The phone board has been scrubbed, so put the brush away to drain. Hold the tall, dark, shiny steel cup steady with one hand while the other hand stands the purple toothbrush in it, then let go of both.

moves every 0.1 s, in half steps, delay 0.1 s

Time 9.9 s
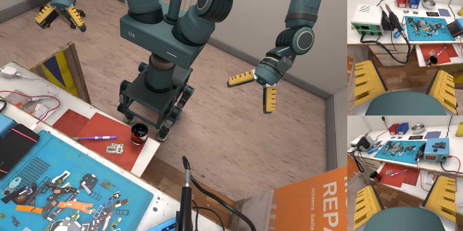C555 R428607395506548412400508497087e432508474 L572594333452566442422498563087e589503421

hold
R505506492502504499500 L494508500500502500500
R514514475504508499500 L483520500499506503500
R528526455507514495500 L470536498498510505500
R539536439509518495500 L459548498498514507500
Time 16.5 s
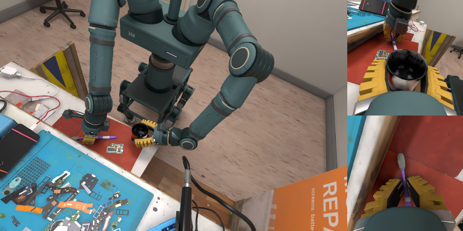C555 R452677332472594481483515597007e469566395 L500670338406528517518500598060e572580354

hold
Re479506501
Re459508505
Re452508507
R499508498e450512508
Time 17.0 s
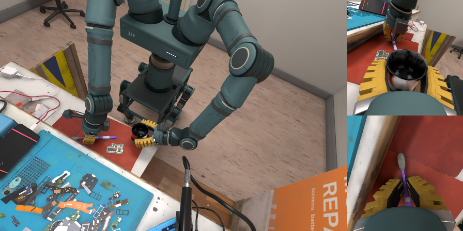C555 R452677332472594481483515597007e465567396 L500670338406528517518500598060e572580354

Re447520507
Re447520511
Re445526512
Re445532512
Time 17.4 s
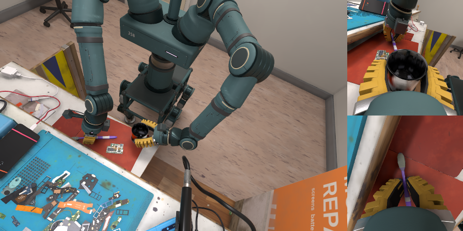C555 R452677332472594481483515597007e454569397 L500670338406528517518500598060e572580354

Re446532516
Re450538514
Re449544517
Re451548518
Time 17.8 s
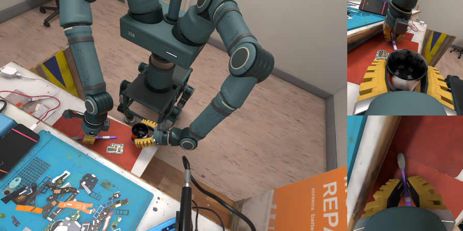C555 R452677332472594481483515597007e443575400 L500670338406528517518500598060e572580354

Re452556520
Re456558520
Re462562523 Le500502500
Re466566523
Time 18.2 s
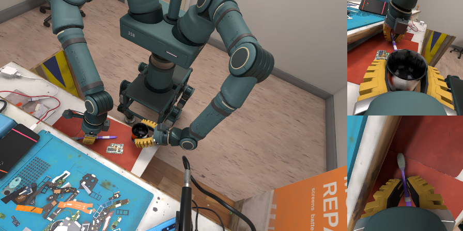C555 R452677332472594481483515597006e434585404 L500670338406528517518500598060e572580354

Re472566523
R500508500e477570524
R505498507498500501500e480544520
R511486517496498501500e478510517
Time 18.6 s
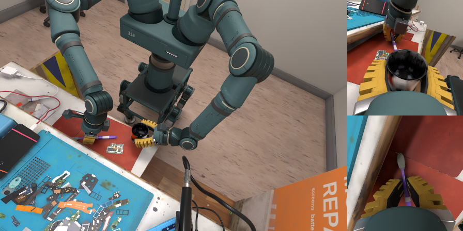C555 R452677332472594480483515597006e428597408 L500670338406528517518500598060e572580354

R520472525494490507500
R522462524488482513500
R526456518484478519500
R529454515482476521500
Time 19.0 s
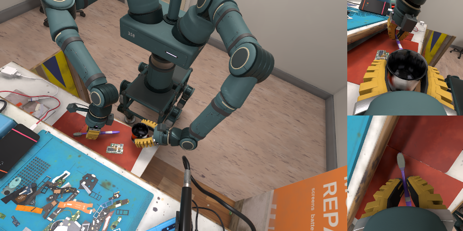C555 R455672336469591473476520595006e423596411 L500670338406528517518500598060e572580354

R533452513480474522500
R533452509480474522500
R536452504480474522500
R539450501480474522500
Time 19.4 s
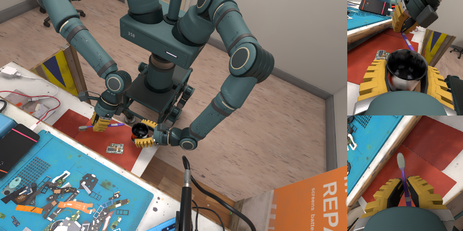C555 R461662339462581455456527586006e422587411 L500670338406528517518500598060e572580354

R539452501482476520500
R539452496480476520500
R542454493480474522500
R543454490480474522500
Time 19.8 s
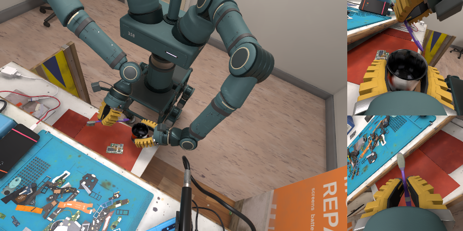C555 R468653339461569440440530574006e425580410 L500670338406528517518500598060e572580354

R541458491480474522500
R543458488480474522500
R543460488480474522500
R543464488480474520500
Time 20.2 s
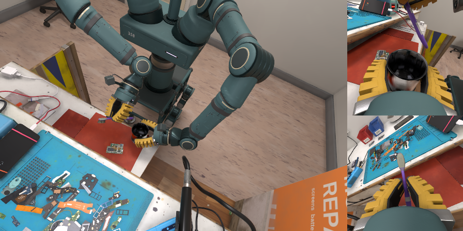C555 R478643337465551422421528554006e430574407 L500670338406528517518500598060e572580354

R545470488480474520500
R542474487480474522500
R540478487480474522500
R539480490480474520500
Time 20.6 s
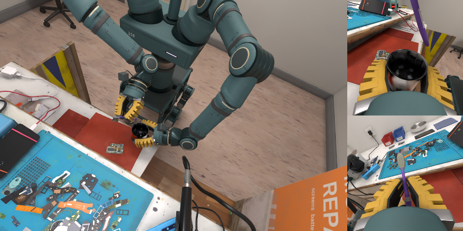C555 R487636334474535410409521535006e435571404 L500670338406528517518500598060e572580354

R537486491480474520500
R537492491480474522500
R531498493482476520500
R528502496483478517500
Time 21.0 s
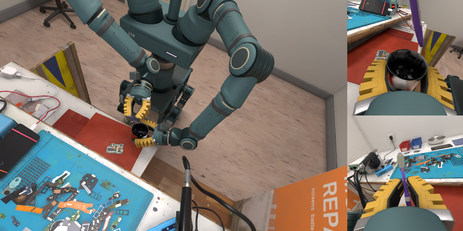C555 R495633332487518402402510515006e440570402 L500670338406528517518500598060e572580354

R521504499488484513500
R513506500491488510500
R506504500
hold
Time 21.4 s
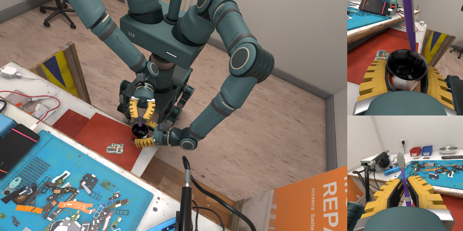C555 R500633332498508400400501502006e442572401 L500670338406528517518500598060e572580354

hold
hold
R501514502
R501530504498500501500
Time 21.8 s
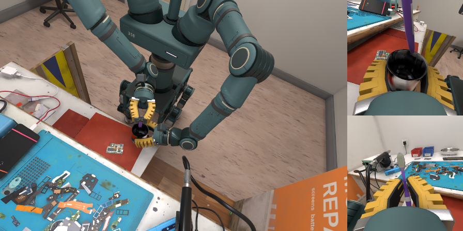C555 R500633332499507400400500501006e443572401 L500670338406528517518500598060e572580354

R500548506
R499558509
R500562511
R502560510
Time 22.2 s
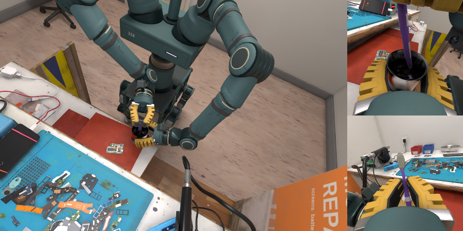C555 R500643334499506400400500501006e443579400 L500670338406528517518500598060e572580354

R501550508e511536494
R500536506e511526496
R500524504
R499516503
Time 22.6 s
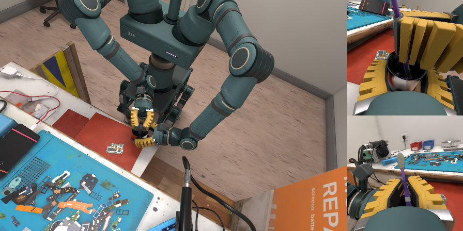C555 R500653335499506400400500501006e445587399 L500670338406528517518500598060e572580354

R500508500
hold
hold
R500502500500500500524
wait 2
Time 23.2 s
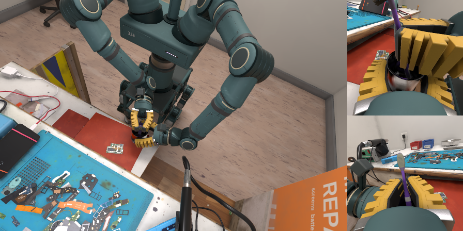C555 R500654335499506400400500501006e446589398 L500670338406528517518500598060e572580354

hold
hold
hold
R500498504 L500500500500500500525
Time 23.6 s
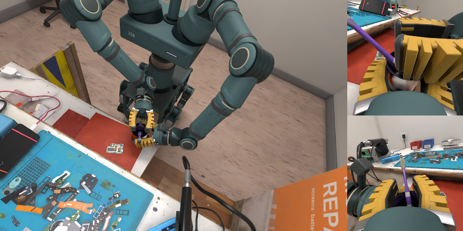C555 R500655335499506400400500501032e446589398 L500670338406528517518500598060e572580354

R500496511
R500492523
R501488536
R501482549
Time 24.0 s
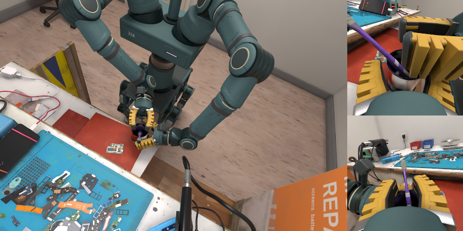C555 R500654338499506400400500501032e445588399 L500670338406528517518500598084e572580354

R502478557
R502474563e491480503 L508498497e500498500
R502472563e494480502 L521492494e511494502
R502470563 L543484490e523486504
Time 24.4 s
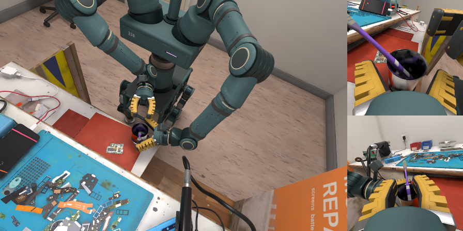C555 R500649349499506400400500501032e442585400 L501670338406528517518500598087e572579354

R501468561 L566474488
R500468558 L582458485
R500470551 L586442483
R500474540 L575436485
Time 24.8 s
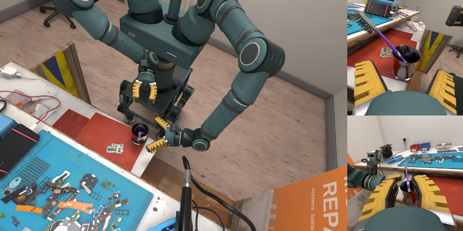C555 R501643362499506400400500501032e440582401 L513665335406528517518500598087e579574356

R500482530 L552444491
R501488519 L530460493
L514482497
hold
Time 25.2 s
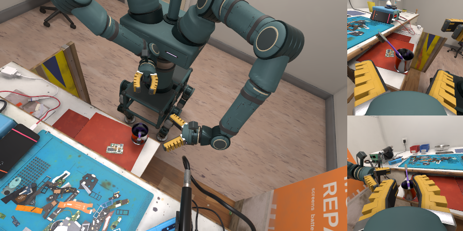C555 R500639369499506400400500501032e439580401 L525653333406528517518500598087e584563359

hold
hold
hold
hold
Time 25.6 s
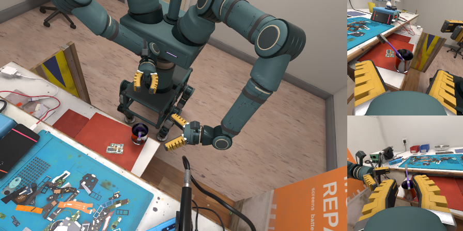C555 R501638369499506400400500501032e439580401 L525653333406528517518500598087e585563359

hold
hold
hold
hold
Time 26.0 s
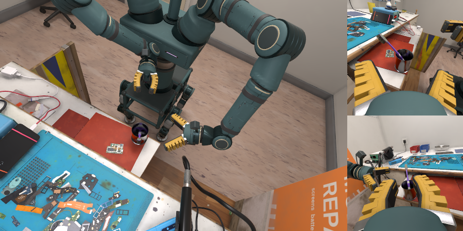C555 R501638369499506400400500501032e439580401 L525653333406528517518500598087e585563359

hold
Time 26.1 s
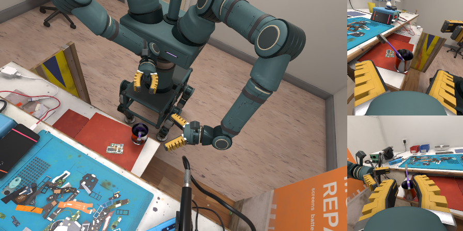C555 R501638369499506400400500501032e439580401 L525653333406528517518500598087e585563359

hold
hold
hold
hold
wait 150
done
